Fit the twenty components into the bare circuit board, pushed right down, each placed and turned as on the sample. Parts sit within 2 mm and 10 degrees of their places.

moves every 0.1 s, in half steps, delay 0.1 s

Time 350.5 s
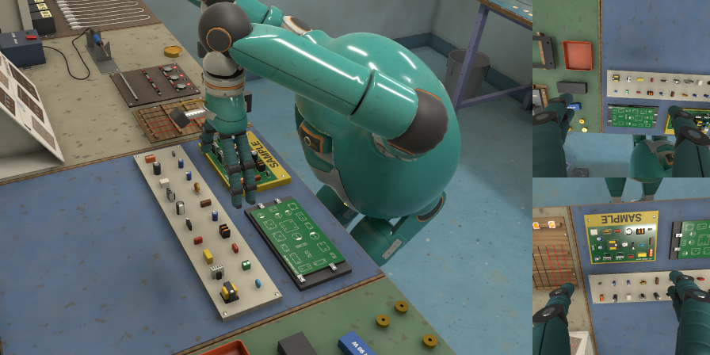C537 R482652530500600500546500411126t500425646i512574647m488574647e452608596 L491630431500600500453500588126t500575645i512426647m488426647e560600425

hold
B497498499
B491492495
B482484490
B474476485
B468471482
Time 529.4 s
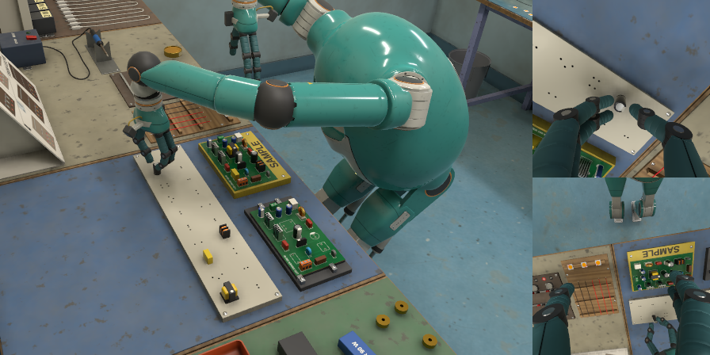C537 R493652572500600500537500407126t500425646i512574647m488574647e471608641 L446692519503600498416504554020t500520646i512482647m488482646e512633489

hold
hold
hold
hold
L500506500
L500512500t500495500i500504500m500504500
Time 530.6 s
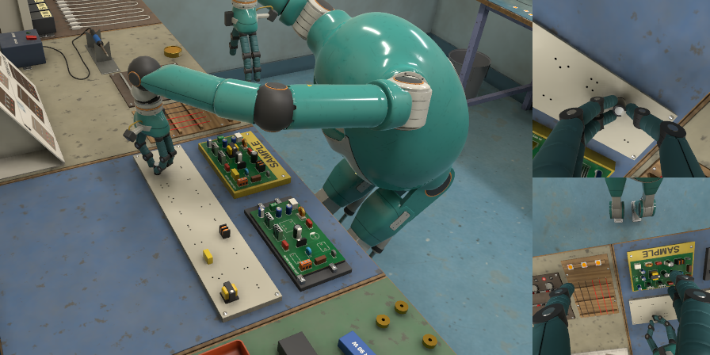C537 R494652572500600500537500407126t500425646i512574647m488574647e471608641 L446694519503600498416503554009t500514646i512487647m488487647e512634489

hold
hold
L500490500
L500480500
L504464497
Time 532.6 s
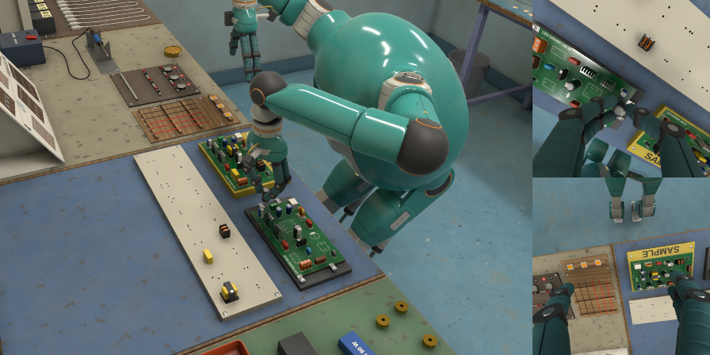C537 R493652572500600500537500407126t500425646i512574647m488574647e471608641 L513682482502600498416503554009t500513646i512487647m488487647e576624445

L597508448
L577518458
L547528472
L521532488
L506528496
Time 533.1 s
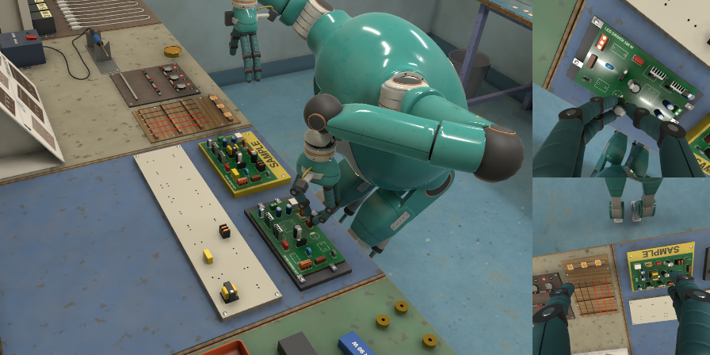C537 R494652572500600500537500407126t500425646i512574647m488574647e471608641 L536685470502600498416503554009t500513646i512487647m488487647e605626446

L501522498
L500514500
hold
L498502499
hold
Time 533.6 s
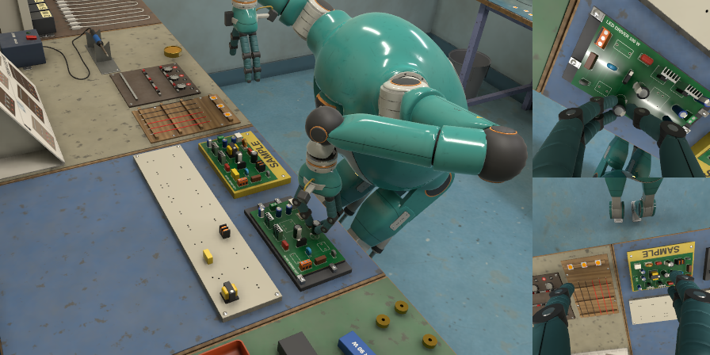C537 R493652572500600500537500407126t500425646i512574647m488574647e471608641 L537690469503600498416503554009t500513646i512487647m488487647e606626446

hold
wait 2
L500502500500496500500
L500506500500494500500
L500506500
L500506500
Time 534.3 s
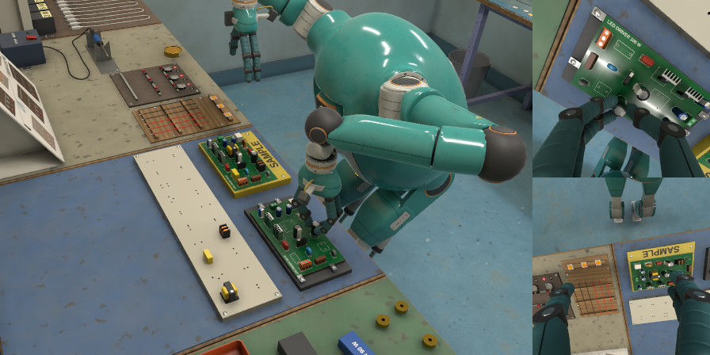C537 R493652572500600500537500407126t500425646i512574647m488574647e471608641 L537691469503600498414504552009t500513646i512487647m488487647e605627446

Lt500497499i500502500m500503499
L499504502
hold
L500504500
hold
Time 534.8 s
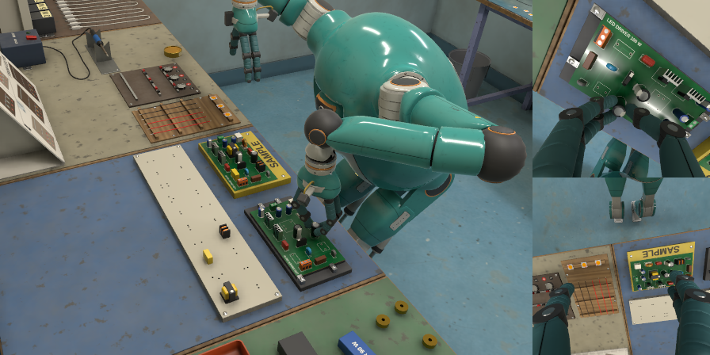C537 R494652572500600500537500407126t500425646i512574647m488574647e471608641 L537692469503600498414504551009t500513646i512487647m488487647e605627446

hold
L500498500
L500496500
L500496500500498500500
hold
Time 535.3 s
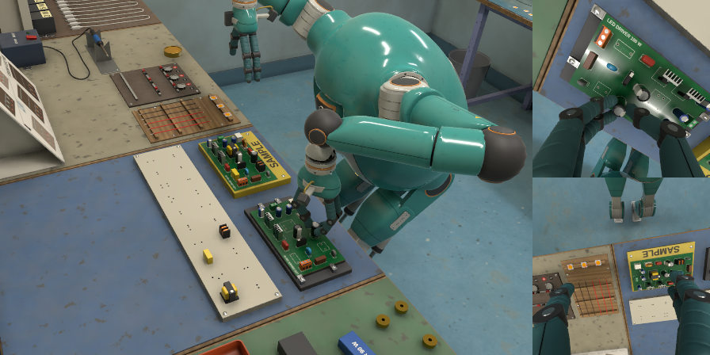C537 R493652572500600500537500407126t500425646i512574647m488574647e471608641 L537692469503600498414504551009t500513646i512487647m488487647e605627446

L502502501500498500500
L500504500
L500504500
L499504502
hold
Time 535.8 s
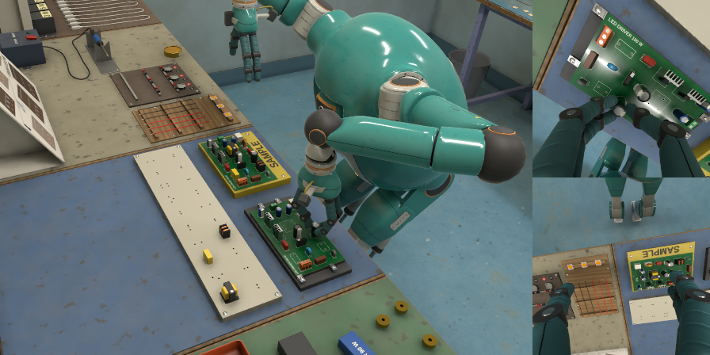C537 R493652572500600500537500407126t500425646i512574647m488574647e471608641 L537692469503600498414504550009t500513646i512487647m488487647e605627446

L500502500
hold
hold
L500502500
L500506500
L500506500
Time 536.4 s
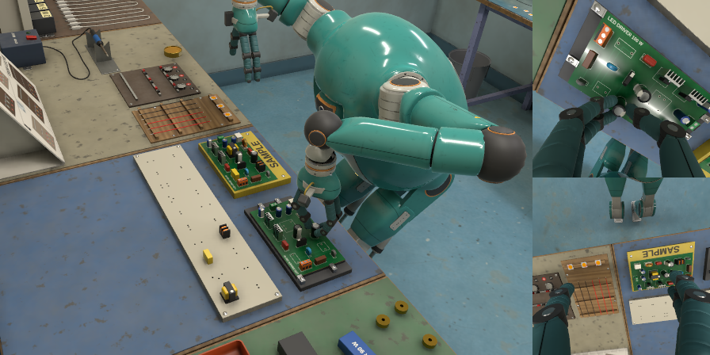C537 R493652572500600500537500407126t500425646i512574647m488574647e471608641 L537693469503600498414504550009t500513646i512487647m488487647e605627446

L500504500t500498499m500502499
Lt500499500i500501500m500501500
Lt500501500i500499500m500499500
Lt500502500i500498500m500498500
Lt500504500i500496500m500496500
hold
Li500497500
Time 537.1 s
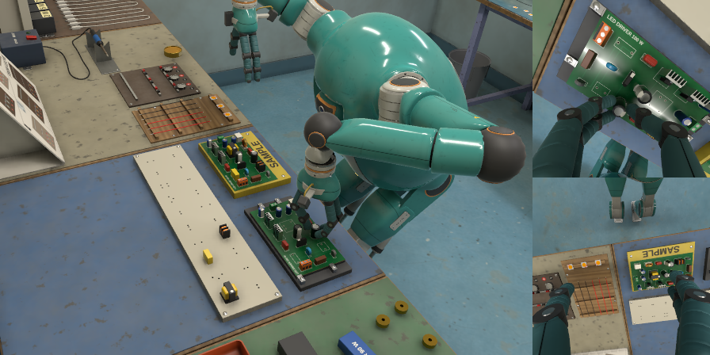C537 R493652572500600500537500407126t500425646i512574647m488574647e471608641 L537693469503600498414504550015t500516646i512484647m488484647e605627446

Li500499500m500499500
hold
Li500501499m500501500
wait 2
L500492500
L498484499t500501500i500499500m500499500
L490476497502494501500
L473470491502486501500
L440472477500468500500
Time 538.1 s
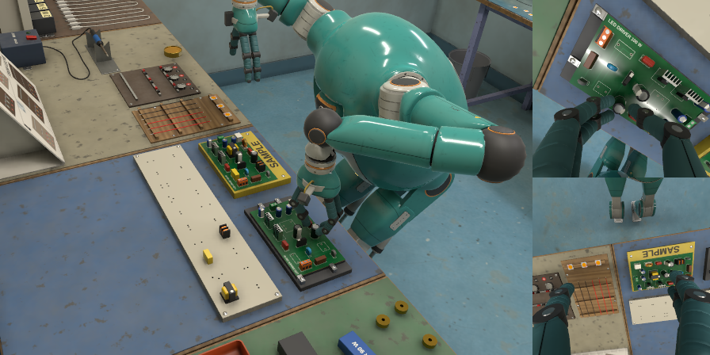C537 R494652572500600500537500407126t500425646i512574647m488574647e471608641 L536690469503600499413503549018t500518646i512483647m488483647e605626446

L405480466500450500500
L381492456500438500500e392496489
L370498451498432499500
L366498451497428501500
L369504453499428502500
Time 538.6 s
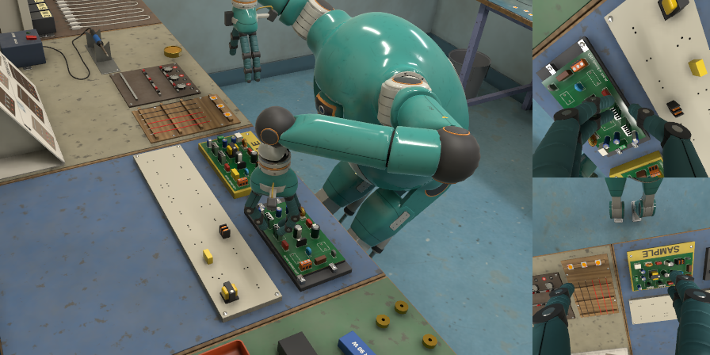C537 R493652572500600500537500407126t500425646i512574647m488574647e471607641 L511686460504600501400504505019t500519646i512483647m488483647e582626444

L383510457499438502500
L406518464498450499500e411510522
L442526478497468501500e445510515
L472530488499484502500e477510506
L494528495
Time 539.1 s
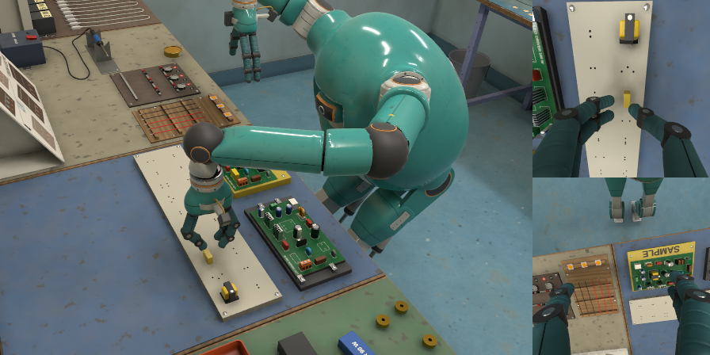C537 R493652572500600500537500407126t500425646i512574647m488574647e471608641 L484689450504600502410504456019t500519646i512483647m488483647e556629448

L498522499
L500514500
L500506500
hold
hold
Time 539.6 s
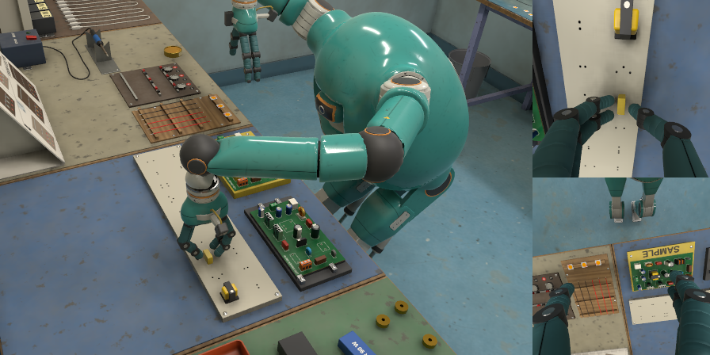C537 R493652572500600500537500407126t500425646i512574647m488574647e471608641 L483694450503600502411504454019t500519646i512483647m488483647e555631448

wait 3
L500506500
L500512500t500495500i500504500m500505500
L500512500t500494500i500505500
L500508500t500494500i500505500m500505500
Lt500494500i500505500m500506500
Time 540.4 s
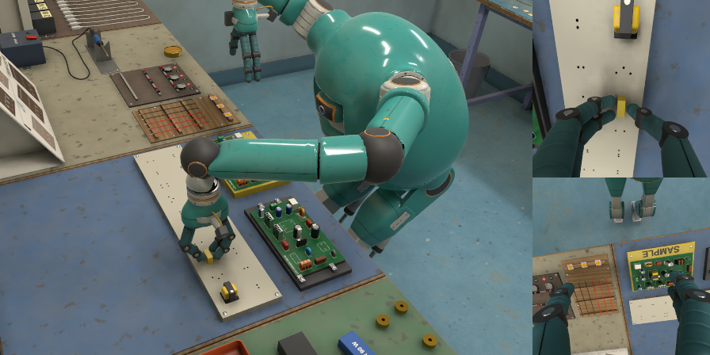C537 R493652572500600500537500407126t500425646i512574647m488574647e471608641 L483696449503600502411504454012t500515646i512485647m488486647e555631448

L500502500t500499500i500505500m500506500
Lt500496498i500502499m500502499
Li500502498m500502498
hold
Li500502499
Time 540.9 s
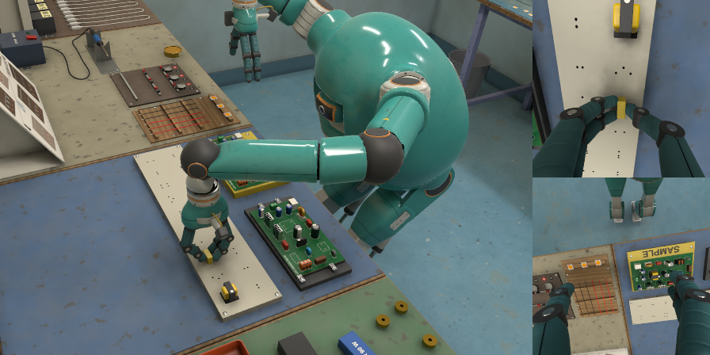C537 R493652572500600500537500407126t500425646i512574647m488574647e471608641 L483696449503600502411504454008t500513646i512487647m488488647e555632448

hold
L500490500
L502480501
L504466500
L513456500
L537454503
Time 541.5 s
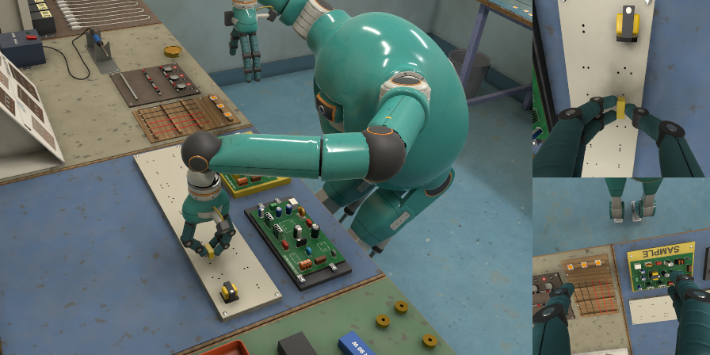C537 R493652572500600500537500407126t500425646i512574647m488574647e471608641 L483691449503600502411504454008t500512646i512487646m488488647e556630448

L565460503
L594472504
L609486505501500498500
L615496506
L613502507
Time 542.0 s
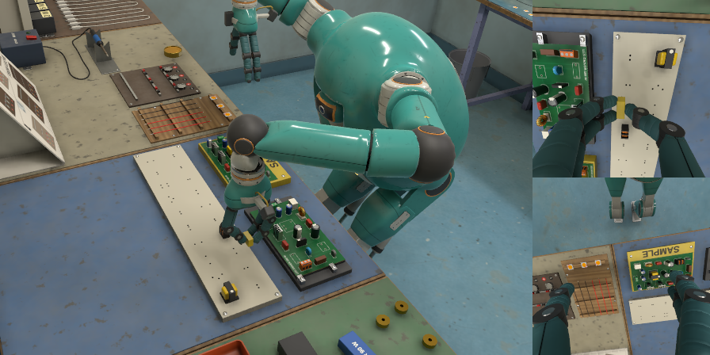C537 R494652572500600500537500407126t500425646i512574647m488574647e471608641 L505684451503600502411503454008t500512646i512487646m488488647e575627444

L600510505
L581518504501502498500
L550526503
L522530500
L507530499
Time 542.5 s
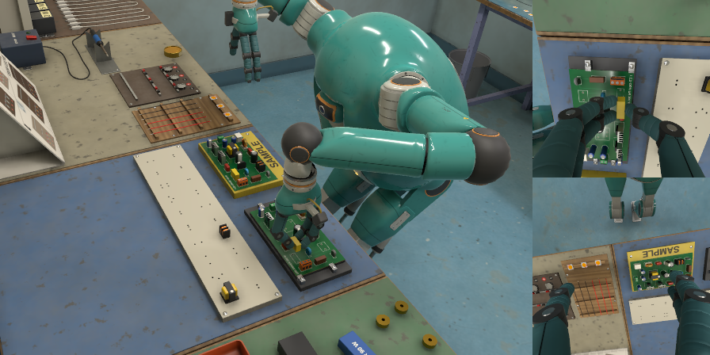C537 R494652572500600500537500407126t500425646i512574647m488574647e471608641 L526688452503600502411504455008t500512646i512487646m488488647e598627445

L502524501501500498500
L500514500
L498508499
hold
hold
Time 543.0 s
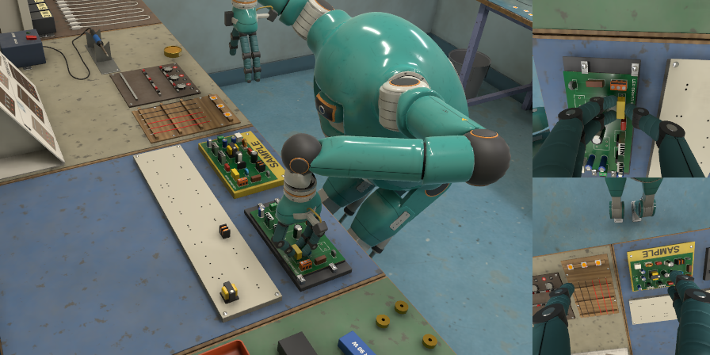C537 R493652572500600500537500407126t500425646i512574647m488574647e471608641 L527693452504600503411505455008t500512646i512487646m488488647e598627444

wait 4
L500502500
L502504501
L502506501
L500506500
L500506500
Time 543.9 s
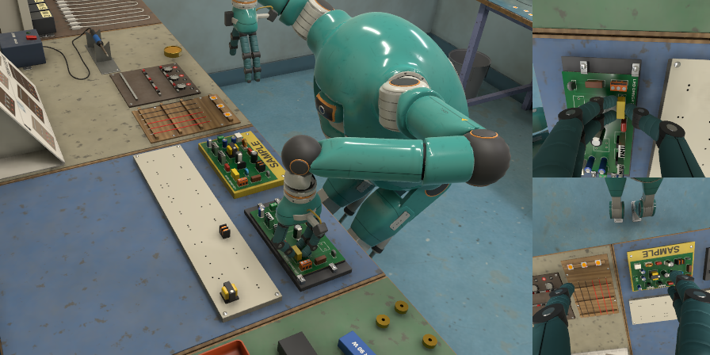C537 R493652572500600500537500407126t500425646i512574647m488574647e471608641 L527694452504600503411505455008t500512646i512487646m488488647e598627444

hold
hold
hold
L500502500
L500506500
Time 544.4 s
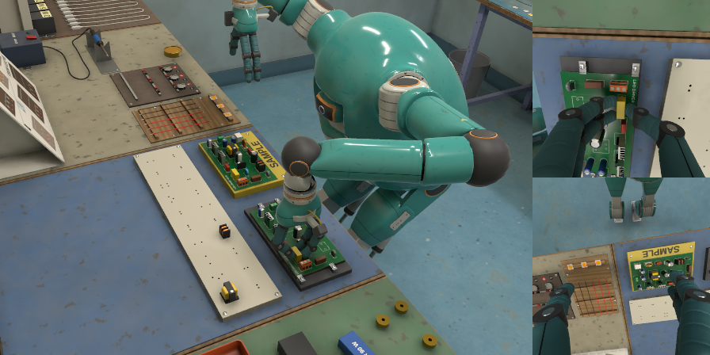C537 R493652572500600500537500407126t500425646i512574647m488574647e471608641 L527694452504600503411505455008t500512646i512487646m488488647e598627444

L500506500
L500504500t500498499
Lt500499500i500501500m500501500
Lt500501500i500499500m500499500
Lt500502500i500498500m500498500
Lt500503500i500497500m500497500
hold
Lt500502500i500499500
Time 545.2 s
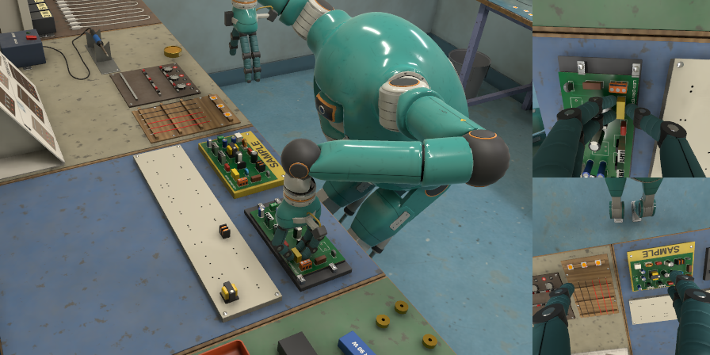C537 R493652572500600500537500407126t500425646i512574647m488574647e471608641 L527695452504600503411505455013t500515646i512485647m488485647e598627444

hold
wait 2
L500490500
L498480499t500504500i500497500m500497500
L492468494t500509500i500491500m500491500
L479464483i500492500
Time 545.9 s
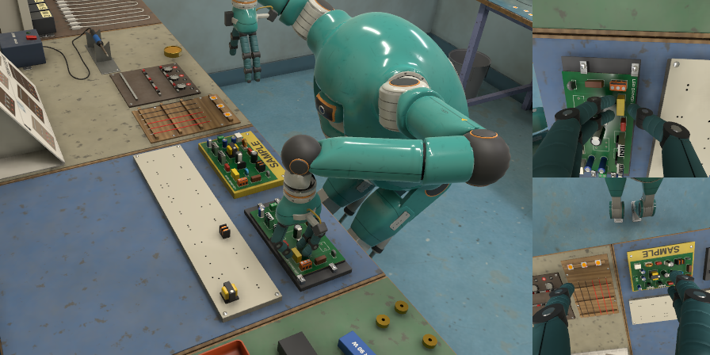C537 R493652572500600500537500407126t500425646i512574647m488574647e471608641 L527692452504600503411505455019t500519646i512483647m488483647e598627444

L452468463
L424476442499500502500e427494495
L405488426e406500496
L398494418e396502502
L410510426
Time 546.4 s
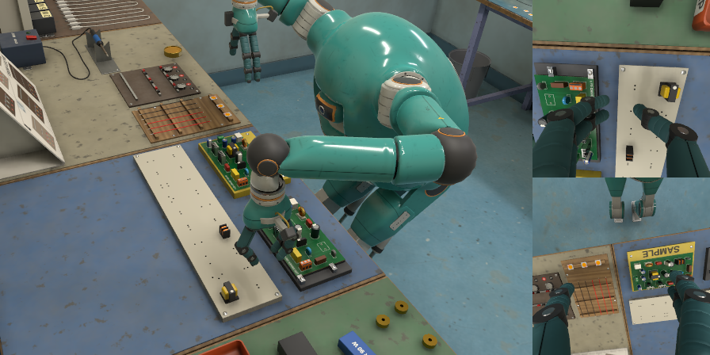C537 R493652572500600500537500407126t500425646i512574647m488574647e471608641 L509686438504600503411505454032t500525646i512476647m488476647e584627443

L425514440
L453522463
L478526482496498503500
L494524495
L498518499499500502500
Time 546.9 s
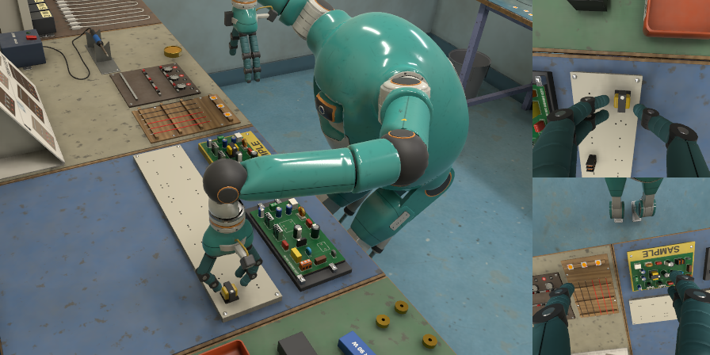C537 R493652572500600500537500407126t500425646i512574647m488574647e471608641 L495691426503600502411504454032t500525646i512476647m488475647e565630445

L501512498
hold
L500502500
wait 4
L500506500
L500512500t500495500i500504500m500505500
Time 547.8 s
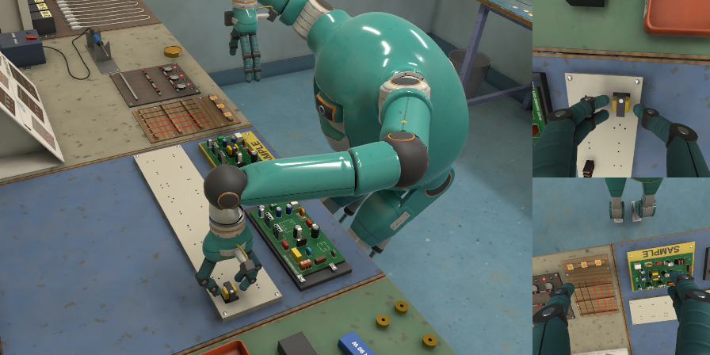C537 R493652572500600500537500407126t500425646i512574647m488574647e471608641 L495693426503600502411503454032t500525646i512476647m488475647e565631445

L500512500t500494500i500505500m500506500
L500508500t500494500i500505500m500506500
Lt500494500i500505500m500506500
Lt500498499i500501499m500502499
Lt500495498i500504499m500504498
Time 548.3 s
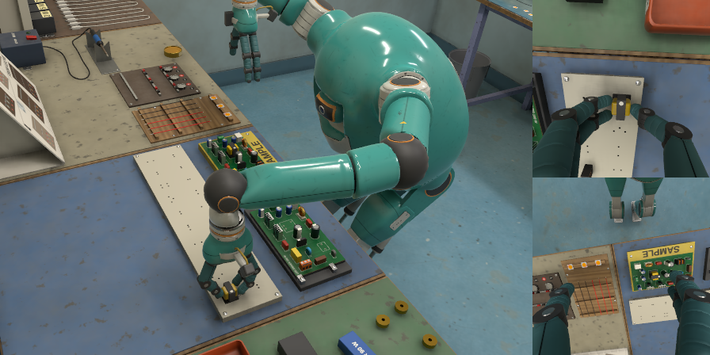C537 R494652572500600500537500407126t500425646i512574647m488574647e471608641 L495695426503600502411503454022t500520646i512480647m488481648e565631445

Lt500494497i500504498m500505498
Lt500493498i500505499
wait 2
L500490500
L500480500
L503466504
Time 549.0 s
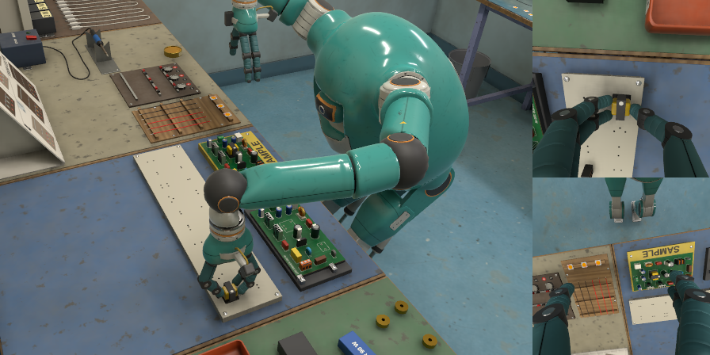C537 R493652572500600500537500407126t500425646i512574647m488574647e471608641 L495694426503600502411503454022t500519646i512480647m488481647e565631445

L507456513
L519454534
L534460557
L548472580i500506498
L556486595501500498500
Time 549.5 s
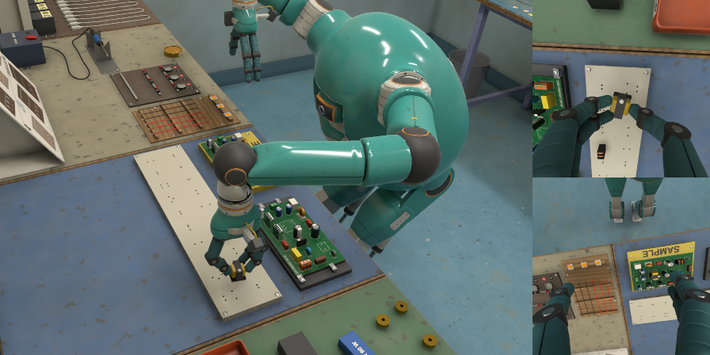C537 R493652572500600500537500407126t500425646i512574647m488574647e471608641 L499684433502600501411503454019t500518646i512480647m488483646e571628444

L559494601
L560498604
L560500604
L557502600
L552510588
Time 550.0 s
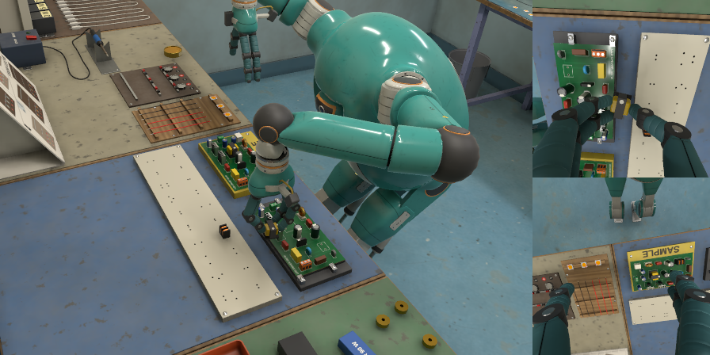C537 R493652572500600500537500407126t500425646i512574647m488574647e471608641 L514682460503600501411503454019t500518646i512481647m488483646e586626444

L542518572
L524528546
L510532521
L504530506
L502522501
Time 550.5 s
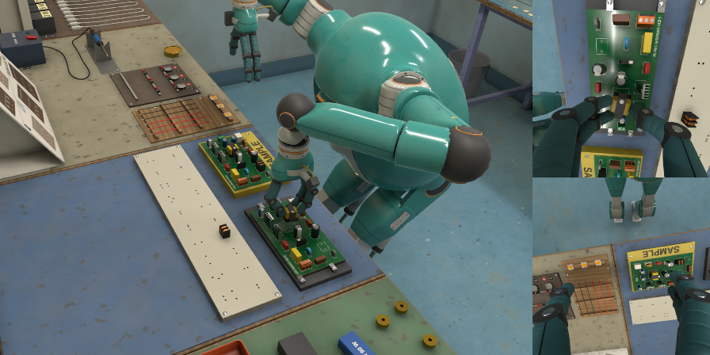C537 R493652572500600500537500407126t500425646i512574647m488574647e471608641 L524687476503600502411503454019t500518646i512481647m488483646e590626444

L501514498
L500508500
hold
hold
hold
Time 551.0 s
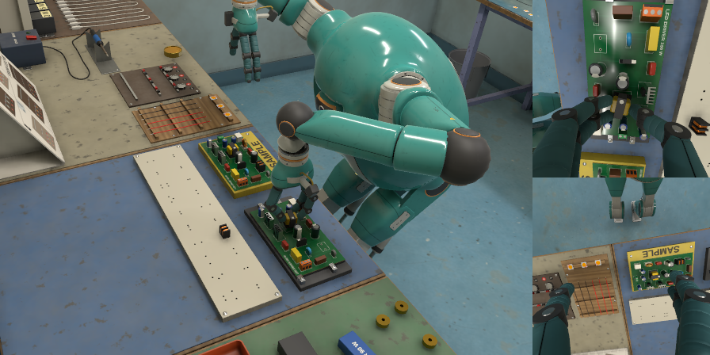C537 R493652572500600500537500407126t500425646i512574647m488574647e471608641 L524691476503600502411504454019t500518646i512481647m488483646e590627444

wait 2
L497500501499482497500
L495502502498466495500e487494500
L496504503499474497500
L499504502500490500500
L501506498
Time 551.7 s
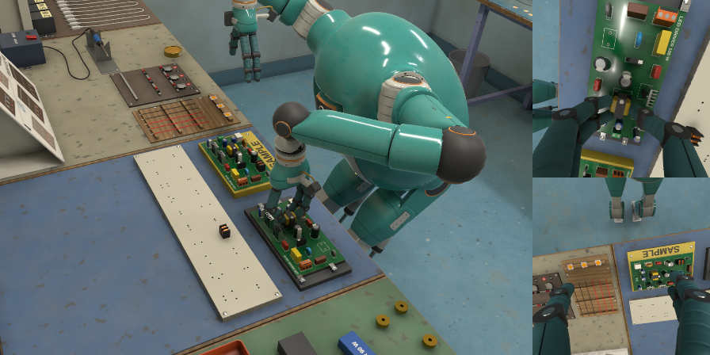C537 R493652572500600500537500407126t500425646i512574647m488574647e471608641 L523692476505600502420505440019t500518646i512481647m488483646e588626444

L501504498
L500502500
hold
hold
L500502500
L500506500
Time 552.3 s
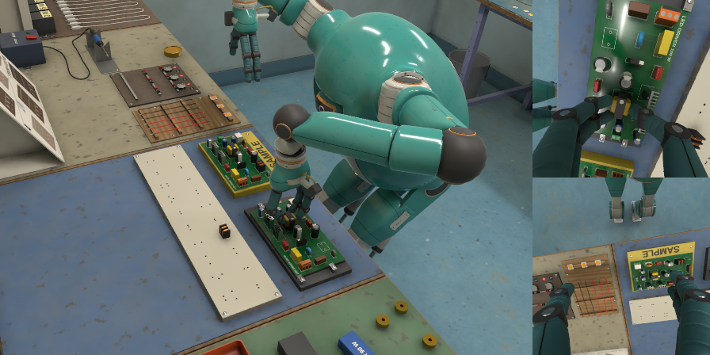C537 R493652572500600500537500407126t500425646i512574647m488574647e471608641 L523692476505600502420505440019t500518646i512481647m488483646e588626444

L500506500
L500504500t500496499i500505499m500501500
Lt500499500i500502500
Lt500501500i500499500m500499500
Lt500502500i500498500m500498500
Lt500503500i500496500m500496500
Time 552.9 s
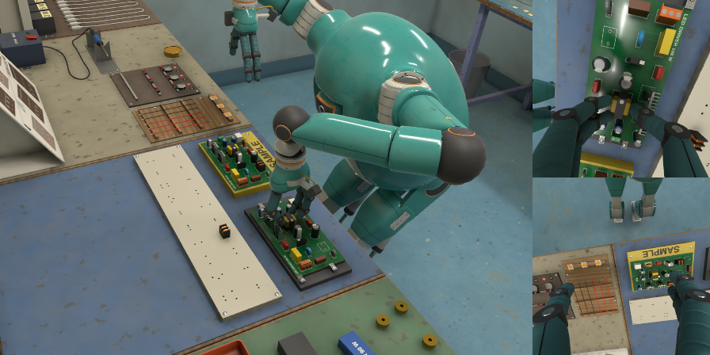C537 R494652572500600500537500407126t500425646i512574647m488574647e471608641 L523693476505600502420505440021t500519646i512480647m488483646e588626444

Lt500503500
Li500499500
Lt500502500
Lm500499500
hold
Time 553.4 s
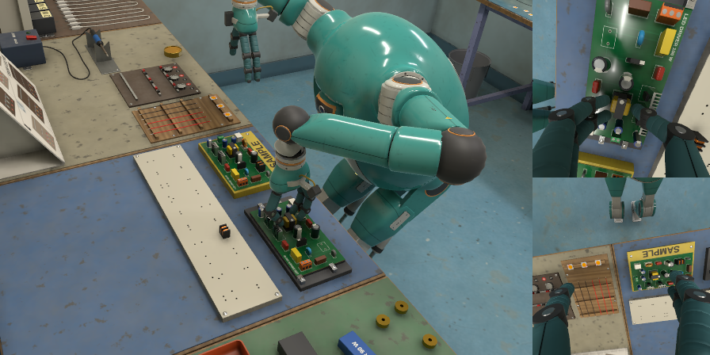C537 R493652572500600500537500407126t500425646i512574647m488574647e471608641 L523693476505600502420505440028t500523646i512477647m488479646e588626444

hold
hold
L500492500
L498484499t500499500i500501500
L490474497t500495498i500504499m500503499
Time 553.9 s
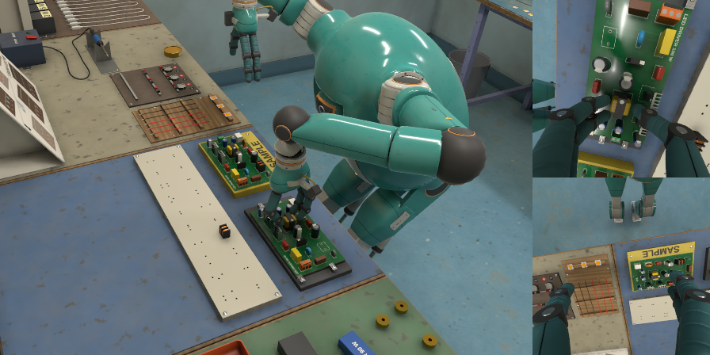C537 R493652572500600500537500407126t500425646i512574647m488574647e471608641 L523693476505600502420505440029t500524646i512477647m488478647e588626444

L478470496500504500500t500498500i500503500m500502500
L450474488500508500500t500497499i500503499m500502500
L422480481500512500500t500501500i500500501m500499500
L402490476499514502500i500501500m500500501e418494508
L394500474501514503500i500500501
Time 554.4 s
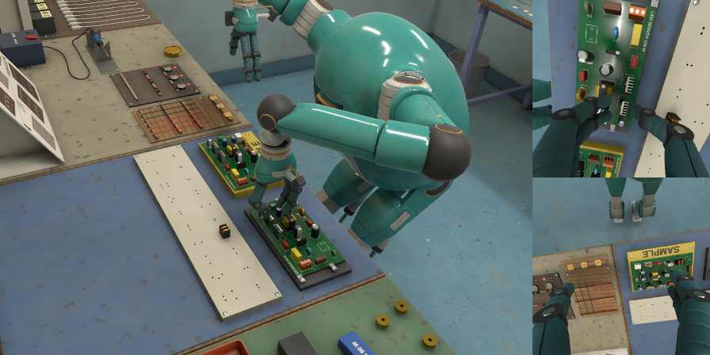C537 R494652572500600500537500407126t500425646i512574647m488574647e471608641 L513686474505600502417505444023t500520645i512480646m488480646e579625444

L402508478501514503500i500500499m500501500
L422516481499512502500
L453522488
L479528494499504502500
L494526499499502502500
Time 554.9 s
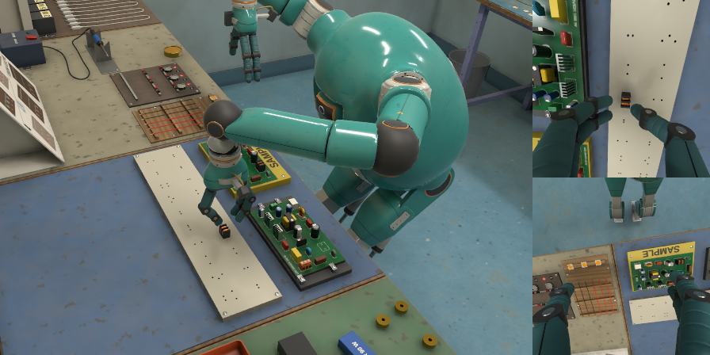C537 R493652572500600500537500407126t500425646i512574647m488574647e471608641 L491689468504600502412504453024t500522645i512480646m488480647e560627447

L498520499
L500512500
L500506500
L500502500
hold
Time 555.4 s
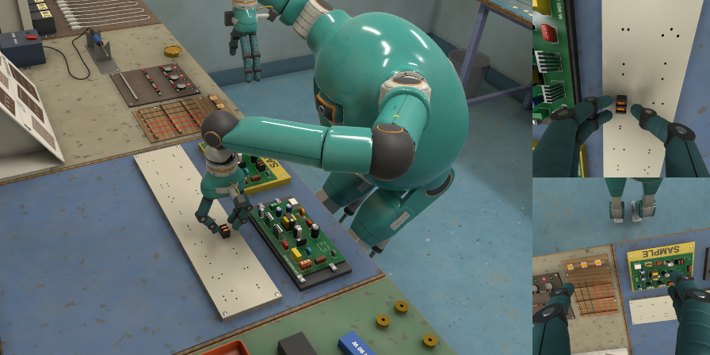C537 R493652572500600500537500407126t500425646i512574647m488574647e471608641 L490693468503600501411504454024t500522645i512480646m488481647e559629447

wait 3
L500506500
L500512500t500497500i500503500m500504500
L500512500t500496500m500505500
L500508500i500503500m500505500
Lt500496501i500503501m500505500
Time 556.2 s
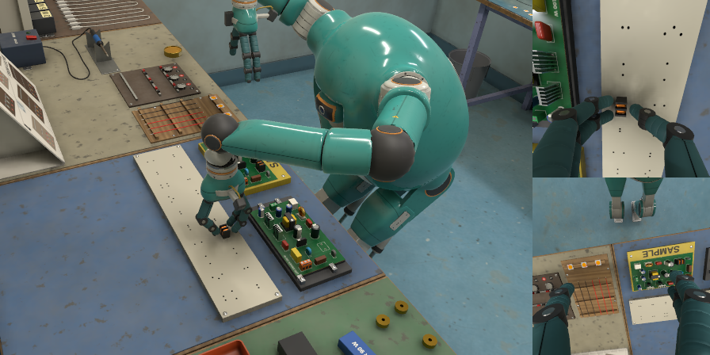C537 R493652572500600500537500407126t500425646i512574647m488574647e471608641 L490695468503600501411503454019t500519645i512482646m488483647e559629447

L502502501t500496501i500503501m500505500
Lt500495500i500504500m500502500
Lt500500499i500506500m500499500
Lt500497499i500502499m500503499
Lt500494498i500503499m500506498
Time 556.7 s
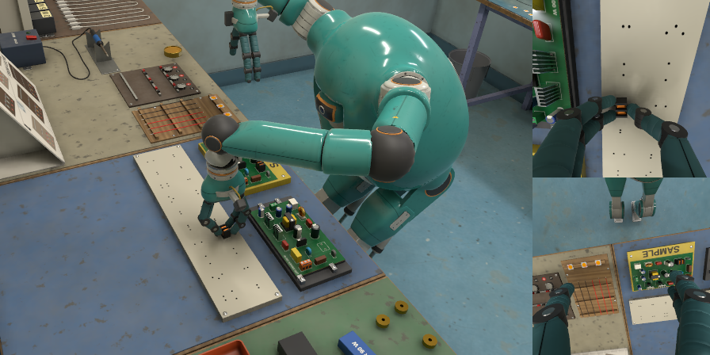C537 R493652572500600500537500407126t500425646i512574647m488574647e471608641 L490696468503600501411503454013t500516646i512485647m488486647e559629447

L500498500i500502499
L500490500i500503499
L500480500
L505466498
L514456498
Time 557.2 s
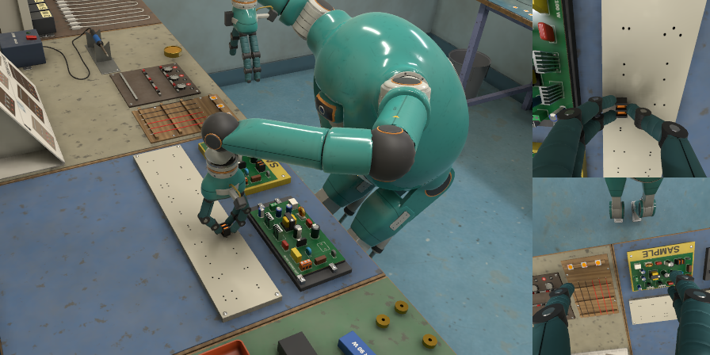C537 R493652572500600500537500407126t500425646i512574647m488574647e471608641 L490694468503600501411504454012t500515646i512485647m488487647e560629447

L546454494
L579460490
L610474486
L629488484
L637496481
